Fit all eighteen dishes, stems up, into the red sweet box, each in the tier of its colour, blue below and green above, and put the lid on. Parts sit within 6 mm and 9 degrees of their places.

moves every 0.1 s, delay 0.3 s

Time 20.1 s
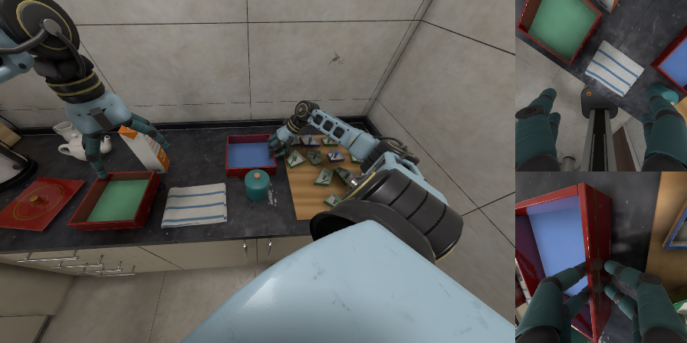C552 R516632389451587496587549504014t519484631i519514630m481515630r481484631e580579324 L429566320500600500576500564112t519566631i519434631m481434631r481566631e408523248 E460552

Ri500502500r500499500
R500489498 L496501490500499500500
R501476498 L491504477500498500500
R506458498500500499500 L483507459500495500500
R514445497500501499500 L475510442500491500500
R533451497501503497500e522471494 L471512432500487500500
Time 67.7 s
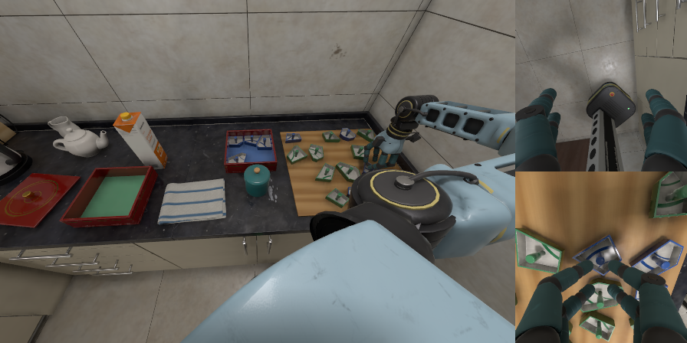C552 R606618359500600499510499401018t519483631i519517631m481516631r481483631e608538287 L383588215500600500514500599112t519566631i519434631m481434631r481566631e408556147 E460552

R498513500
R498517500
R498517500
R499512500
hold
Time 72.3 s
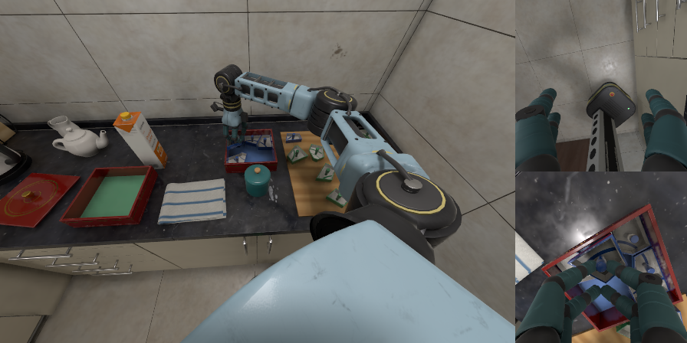C552 R478610385500600500544500590009t519488631i519513631m481507628r481492628e543557344 L383587215500600500514500599112t519566631i519434631m481434631r481566631e409556146 E460552

R501510499500504500500i500488495
R501522500500503500500m500498499
R501526500t500506498i500490496m500500499r500501500
R501519499t500505498i500492497m500501500r500499500
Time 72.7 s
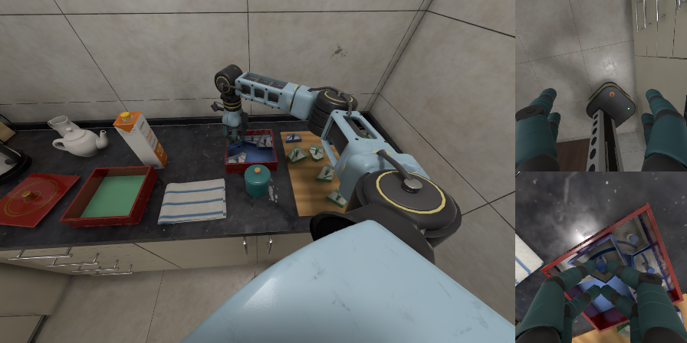C552 R478610385500600500546500589009t519488631i519513631m481506628r481492628e543558344 L383587215500600500514500599112t519566631i519434631m481434631r481566631e409556146 E460552

Ri500493497m500502500
Rt500504499m500501501r500498501
Rt500504498r500499500
Rt500505498i500491497m500499500r500501500
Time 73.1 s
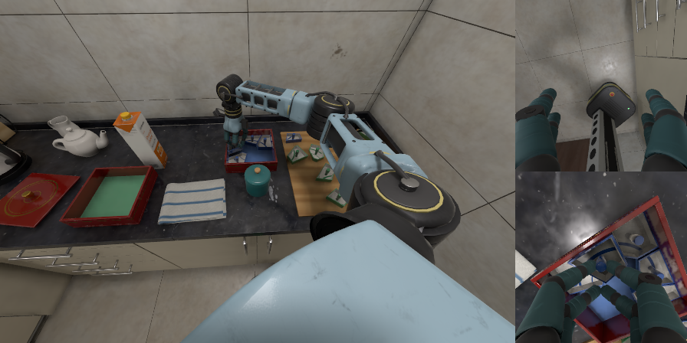C552 R478618385500600500548500588009t519487631i519513631m481507628r481492629e543560344 L383587215500600500514500599112t519566631i519434631m481434631r481566631e409556146 E460552

hold
Rt500506498m500498499
R501499500i500490496
Ri500491496
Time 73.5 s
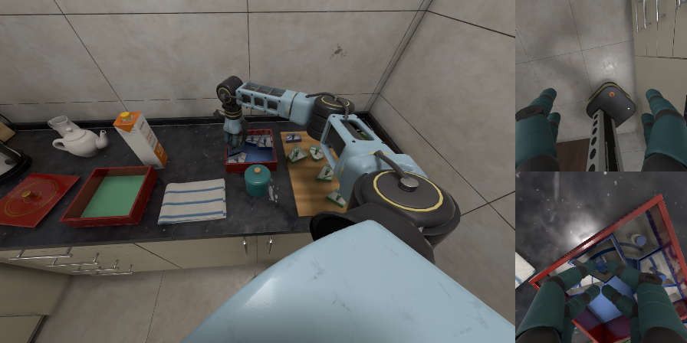C552 R478618385500600500548500588010t519487631i519513631m481508629r481491629e543560344 L383587215500600500514500599112t519566631i519434631m481434631r481566631e409556146 E460552

Rt500505498
hold
hold
R501500499
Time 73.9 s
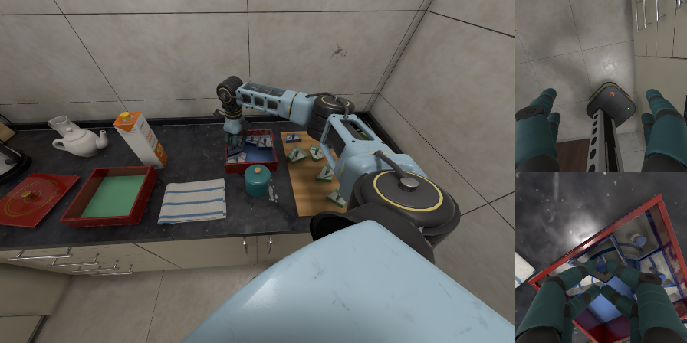C552 R478618385500600500548500588009t519488631i519513631m481507628r481492629e543560344 L383587215500600500514500599112t519566631i519434631m481434631r481566631e409556146 E460552

R500500498
hold
R501501499
R501506499
R501510499
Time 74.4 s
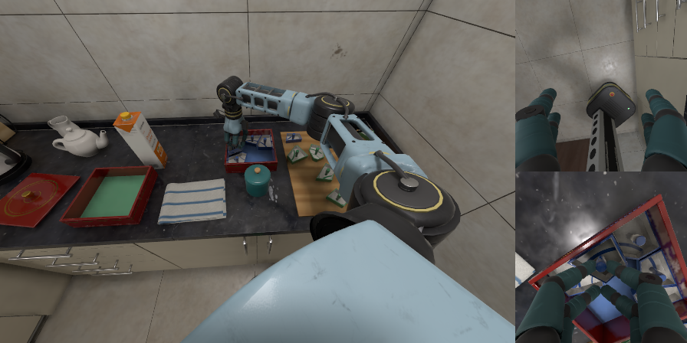C552 R478618385500600500548500588009t519487631i519513631m481507628r481492629e543560344 L383587215500600500514500599112t519566631i519434631m481434631r481566631e409556146 E460552

R500513499
R500513499
R500510499
R501507499
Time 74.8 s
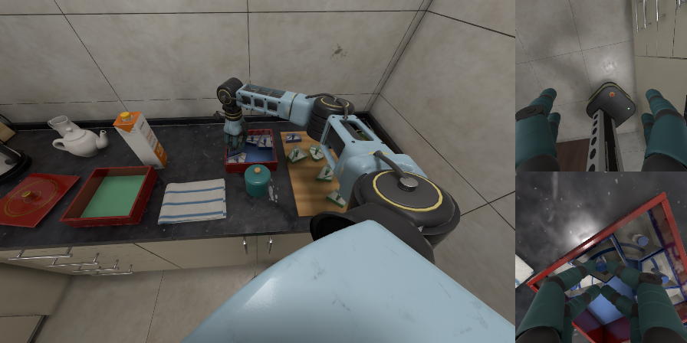C552 R478620385500600500548500588009t519487631i519513631m481507628r481492629e542561344 L383587215500600500514500599112t519566631i519434631m481434631r481566631e409556146 E460552

hold
hold
R501500500
hold
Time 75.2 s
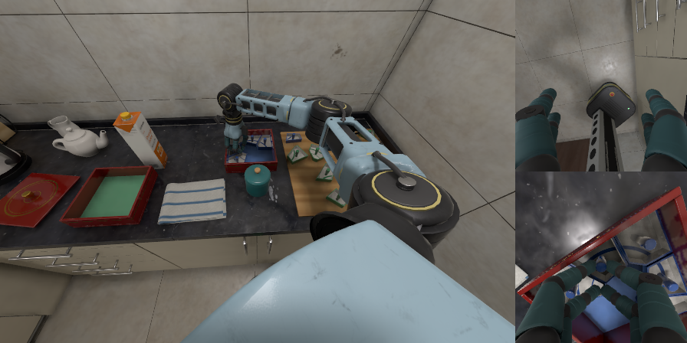C552 R478624385500600500548500588009t519487631i519513631m481507628r481492629e542562344 L383587215500600500514500599112t519566631i519434631m481434631r481566631e409556146 E460552

hold
Rt500506498i500490496r500502499
Rt500503499i500495499r500501500
Rt500499500i500501500m500499500r500499500
Rt500498500i500502500m500502500r500497500
Rt500497500i500503500m500504500r500496500
hold
Rt500498500m500504501
Rm500505502r500497502
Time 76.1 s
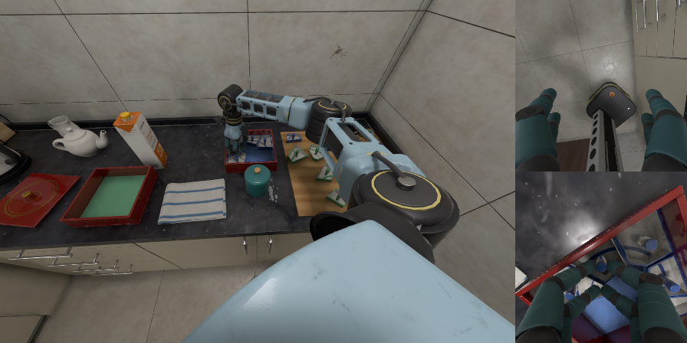C552 R478624385500600500548500588013t519486631i519515631m481508628r481490629e542562344 L383587215500600500514500599112t519566631i519434631m481434631r481566631e409556146 E460552

Rm500505502r500496502
R501492499m500504502r500496502
R502478500m500503501r500497501
R514470502500508500500
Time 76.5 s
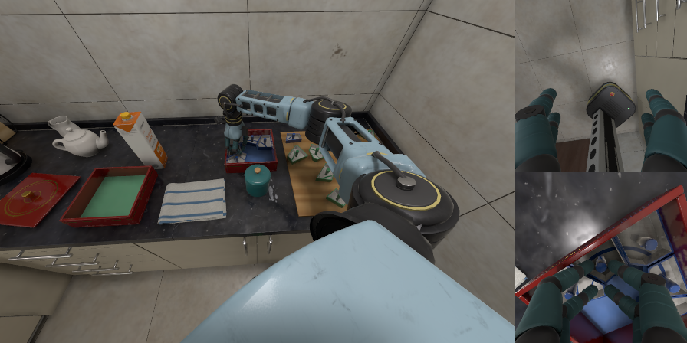C552 R478624385500600500548500588017t519483631i519517631m481513630r481486630e542562344 L383587215500600500514500599112t519566631i519434631m481434631r481566631e409556146 E460552

R536471505499521499500m500502500
R553480507498538498500r500499500
R559489508497551497500
R557496508496560496500
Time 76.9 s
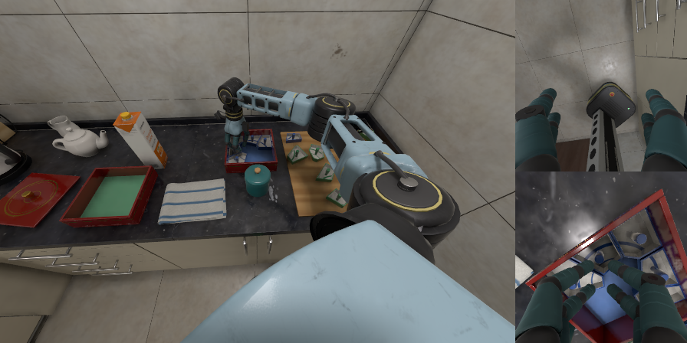C552 R482616386500600500555500584017t519483631i519517631m481516631r481484631e546560344 L383588215500600500514500599112t519566631i519434631m481434631r481566631e409556146 E460552

R553498509495564497500
R551499510494565498500
R551499512494565499500
R552499514494565500500
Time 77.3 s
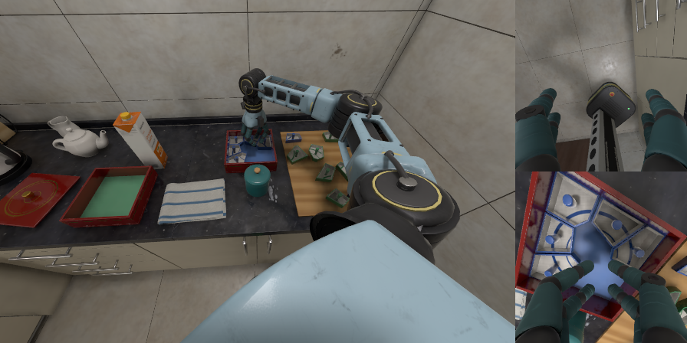C552 R500614388502600495594500535017t519483631i519517631m481517631r481483631e558558342 L383587215500600500514500599112t519566631i519434631m481434631r481566631e408556146 E460552

R553499515495565500500
R554500517495565501500
R555500518496565502500
R556500519496565503500
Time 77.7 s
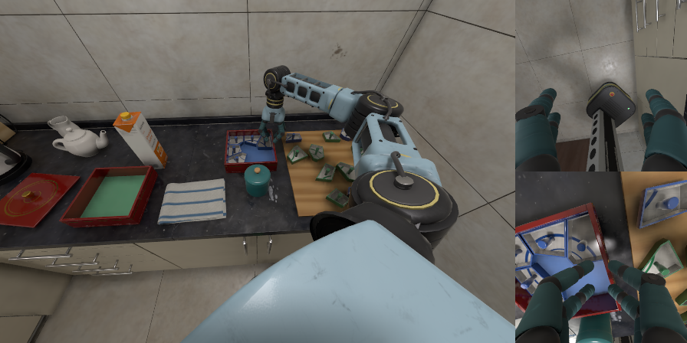C552 R517614393495599489592500462017t519483631i519517631m481517631r481483631e568557339 L383587215500600500514500599112t519566631i519434631m481434631r481566631e408556146 E460552

R557500520498565504500
R559501521499565505500
R560501521500565505500
R562501520500565505500
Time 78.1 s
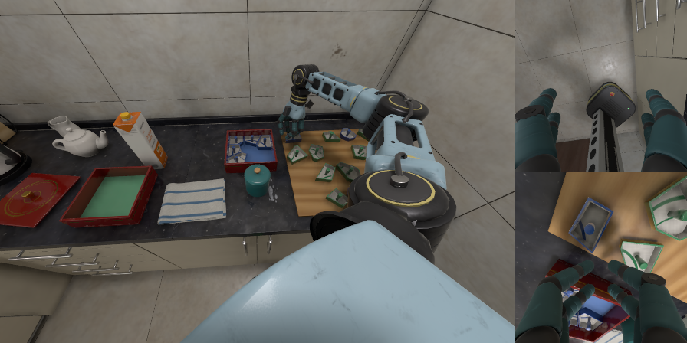C552 R535614399484598492542500409017t519483631i519517631m481517631r481483631e577555334 L383587215500600500514500599112t519566631i519434631m481434631r481566631e408556146 E460552

R563501520501565505500
R565501519502565504500
R566501518503566503500
R567501516504566503500
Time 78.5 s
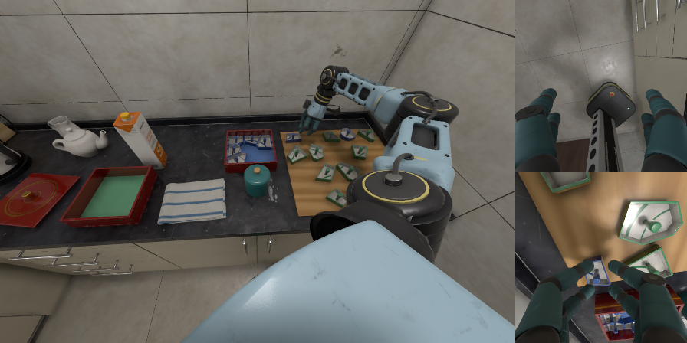C552 R555615407477597507469500405017t519483631i519517631m481517631r481483631e585552329 L383587215500600500514500599112t519566631i519434631m481434631r481566631e408556146 E460552

R567501515505565502500
R569501514505564501500
R572501513505563500500
R568501512505555500500
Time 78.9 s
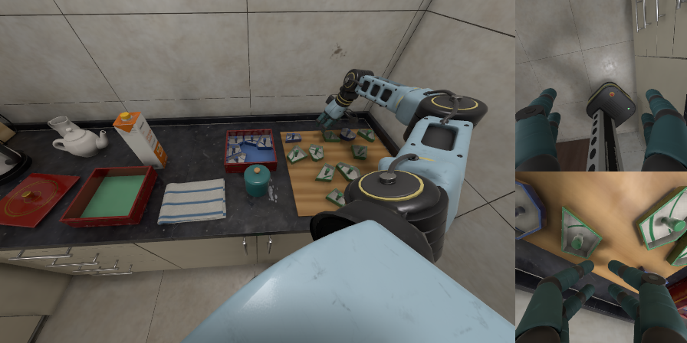C552 R578615413486596526412500452017t519483631i519517631m481517631r481483631e590549324 L383587215500600500514500599112t519566631i519434631m481434631r481566631e408556146 E460552

R558501510504539500500
R540501506502523499500
R522501503501510499500
hold
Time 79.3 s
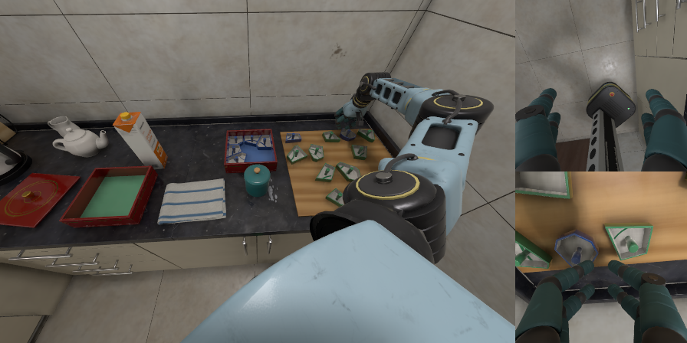C552 R600616418504594534401499514017t519483631i519517631m481517631r481483631e590550324 L383587215500600500514500599112t519566631i519434631m481434631r481566631e408556146 E460552

hold
hold
hold
hold
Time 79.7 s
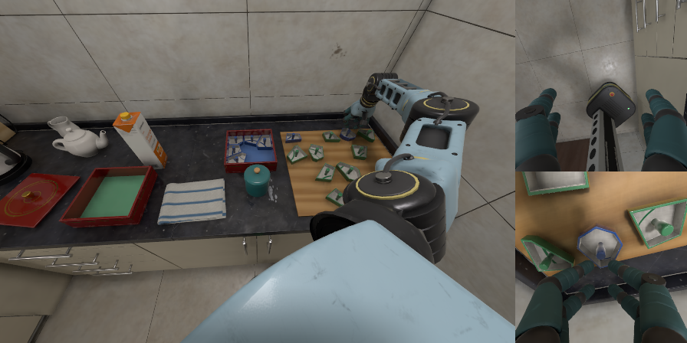C552 R606616419508594534403500523017t519483631i519517631m481517631r481483631e588551326 L383587215500600500514500599112t519566631i519434631m481434631r481566631e408556146 E460552

R499499499
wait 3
R500505498t500497500i500503500m500502500r500497500
R500511498
R500515498m500502500r500498500
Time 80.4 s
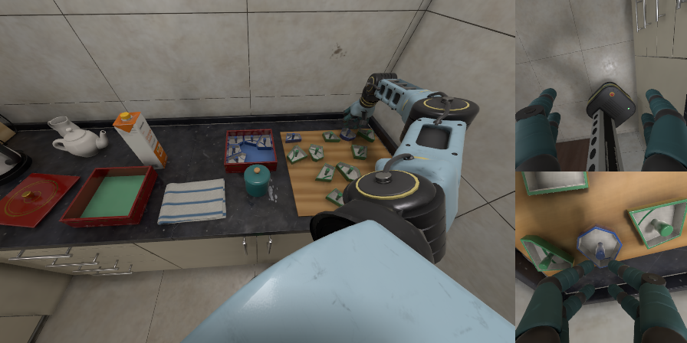C552 R606616419508594534403500523017t519483631i519517631m481517631r481483631e588551326 L383587215500600500514500599112t519566631i519434631m481434631r481566631e408556146 E460552

R501515499
R501510499
hold
hold
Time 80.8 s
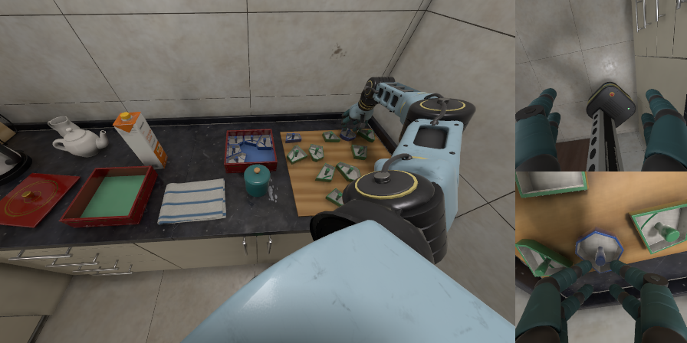C552 R606620419508594534403500523023t519480631i519519631m481519631r481481631e587552326 L383587215500600500514500599112t519566631i519434631m481434631r481566631e408556146 E460552

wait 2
Rt500505500i500494500m500495500r500505500
hold
Rt500505500i500494500r500505500
Rt500501500i500498500m500499500r500501500
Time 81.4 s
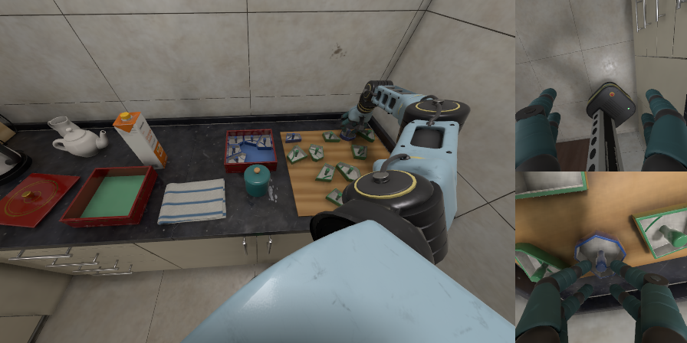C552 R606622419508594534403500523023t519481631i519519631m481519631r481481631e587553327 L383587215500600500514500599112t519566631i519434631m481434631r481566631e408556146 E460552

Rt500504499i500493498m500494498r500506498
Rt500508497i500488495m500488496r500511496
Rt500511495i500484492m500484493r500516493
Rt500510496i500485493m500489495r500512495
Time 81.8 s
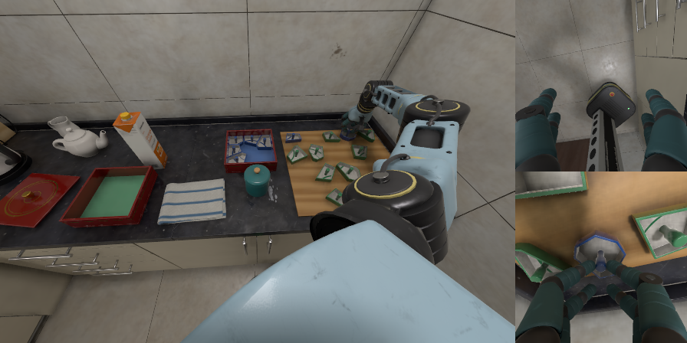C552 R606622419508594534403500523012t519486631i519514631m481514631r481486631e587553327 L383587215500600500514500599112t519566631i519434631m481434631r481566631e408556146 E460552

R500492499t500510496i500484493m500492496
R499480499
R490468497500499500500
R473462493500497500500
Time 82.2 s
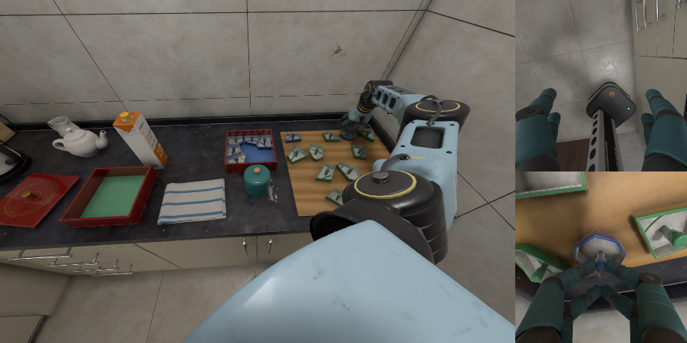C552 R606622419508594534403500523009t519487630i519512631m481506628r481494628e587553327 L383587215500600500514500599112t519566631i519434631m481434631r481566631e408556146 E460552

R453467489500493500500
R437478486500489500500
R427489484500485500500
R422496483500483500500
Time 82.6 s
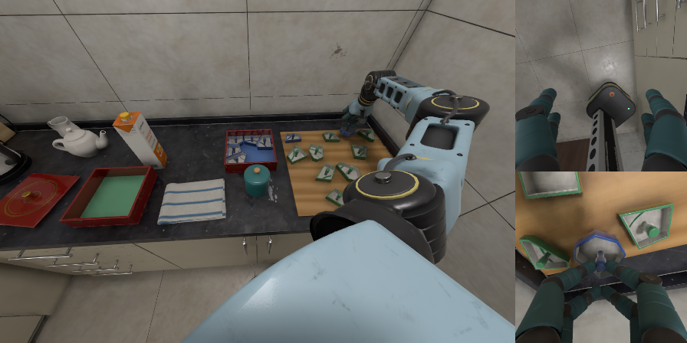C552 R599611417507594534402500520009t519487630i519512631m481506628r481494628e591548323 L383587215500600500514500599112t519566631i519434631m481434631r481566631e408556146 E460552

R421499483500483501500
R420499483500483501500
R420499483500483501500
R420499482499482501500
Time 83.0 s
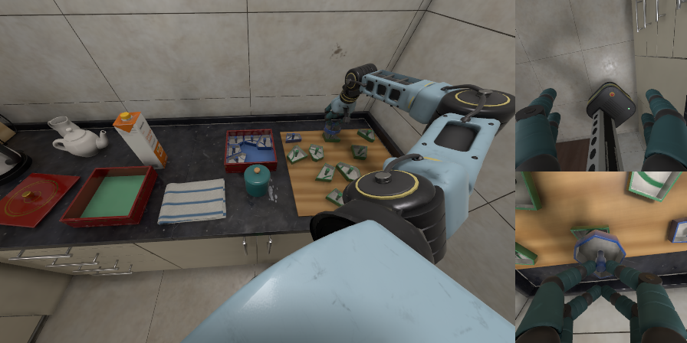C552 R574609412502593535400501503009t519487630i519512631m481506628r481494628e593545320 L383587215500600500514500599112t519566631i519434631m481434631r481566631e408556146 E460552

R421498482499482501500
R421498482500482501500
R422498483500483501500
R422499483500483501500
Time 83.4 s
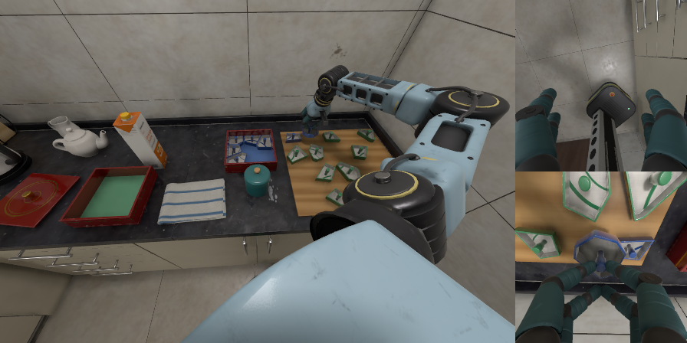C552 R548608407495594535401500484009t519487630i519512631m481506628r481494628e591547323 L383587215500600500514500599112t519566631i519434631m481434631r481566631e408556146 E460552

R422499483500483501500
R422499482500483501500e465519524
R423499482500483500500
R423499482500484500500
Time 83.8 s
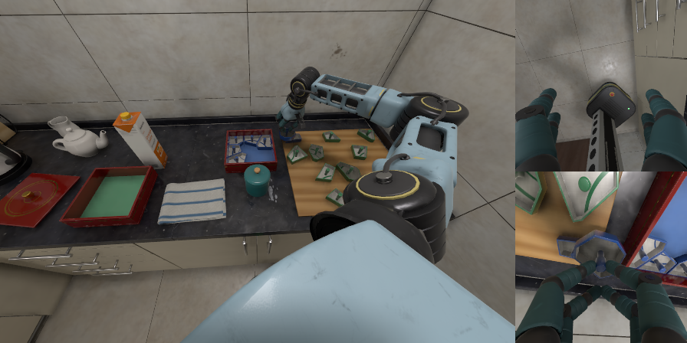C552 R522608402488594533407500465009t519487630i519512631m481506628r481494628e583554330 L383587215500600500514500599112t519566631i519434631m481434631r481566631e408556146 E460552

R432499484500487500500
R445499487500492501500
R463498491500495501500
hold
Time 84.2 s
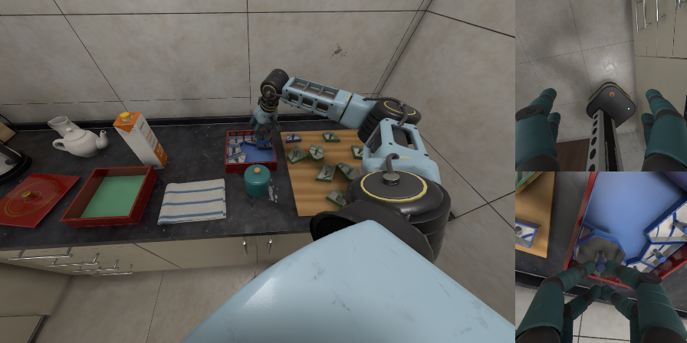C552 R496608396482594530415500448009t519487630i519512631m481506628r481494628e570560338 L383588215500600500514500599112t519566631i519434631m481434631r481566631e408556146 E460552

hold
hold
hold
hold
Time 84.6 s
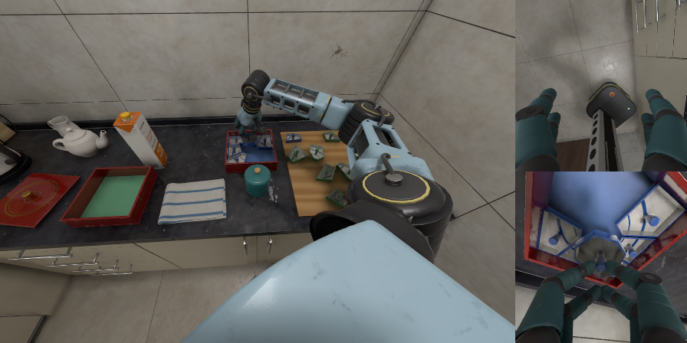C552 R487608394481594529417500445009t519487630i519512631m481506628r481494628e563562340 L383588215500600500514500599112t519566631i519434631m481434631r481566631e409556146 E460552

R500500499
hold
R500504499500501500500
R500508500
R500516500
R500522500
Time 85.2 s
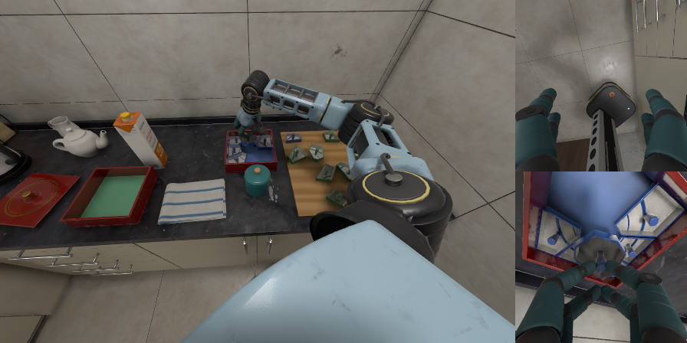C552 R487609394480594529417500445009t519487630i519512631m481506628r481494628e563563340 L383588215500600500514500599112t519566631i519434631m481434631r481566631e409556146 E460552

R501525499
R501524499
R501519500
R500516500
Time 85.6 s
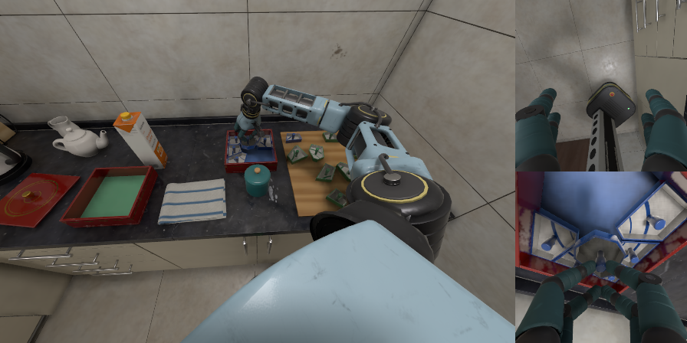C552 R486615394481594529416500445009t519487630i519512631m481506628r481494628e563565339 L383588215500600500514500599112t519566631i519434631m481434631r481566631e408556146 E460552

R500511500
R500507500
R500503500
hold
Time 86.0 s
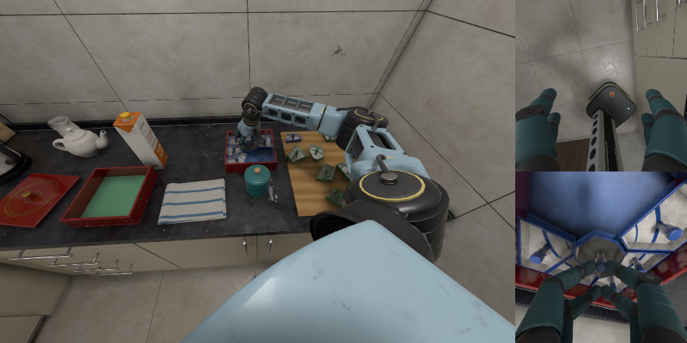C552 R486621394481594529416500445009t519487630i519512631m481506628r481494628e562566339 L383588215500600500514500599112t519566631i519434631m481434631r481566631e409556146 E460552

hold
hold
Rt500505498i500492497m500496498r500504498
Rt499500500i500499500m500501500r500501500
